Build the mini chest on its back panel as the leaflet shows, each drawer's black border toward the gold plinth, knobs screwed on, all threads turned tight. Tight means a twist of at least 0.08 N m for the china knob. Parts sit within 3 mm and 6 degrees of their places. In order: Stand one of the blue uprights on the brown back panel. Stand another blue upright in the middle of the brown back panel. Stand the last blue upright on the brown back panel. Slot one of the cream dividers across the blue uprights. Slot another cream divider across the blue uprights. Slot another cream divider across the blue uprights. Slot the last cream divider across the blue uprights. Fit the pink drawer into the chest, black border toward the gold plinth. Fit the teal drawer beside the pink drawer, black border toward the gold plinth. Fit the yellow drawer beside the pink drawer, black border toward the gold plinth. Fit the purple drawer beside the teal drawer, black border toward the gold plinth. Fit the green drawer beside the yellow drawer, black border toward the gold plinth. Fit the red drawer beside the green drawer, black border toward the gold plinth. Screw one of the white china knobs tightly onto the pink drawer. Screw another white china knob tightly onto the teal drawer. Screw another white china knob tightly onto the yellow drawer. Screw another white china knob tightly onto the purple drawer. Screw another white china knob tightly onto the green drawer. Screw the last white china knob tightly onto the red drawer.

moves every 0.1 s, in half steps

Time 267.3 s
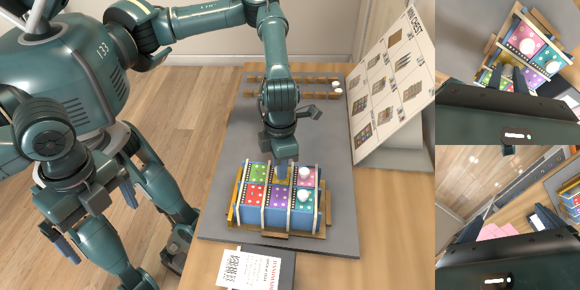C544 R442618327499600500560500580110e376576293 L521656386500600500505500400023e519586459

L500502500500618500500
L500502500500618500500
L500502500500618500500e500500500
L500502500502618500500
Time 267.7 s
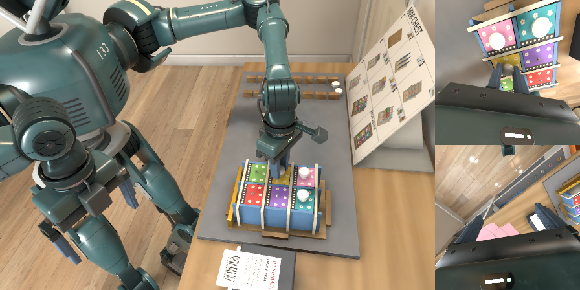C544 R442618327499600500560500580110e376576293 L521656386499600500425500433023e519587459

L500502500500618498500
L500502500500618498500
L500502500500618500500
L500502500500618500500e500500500
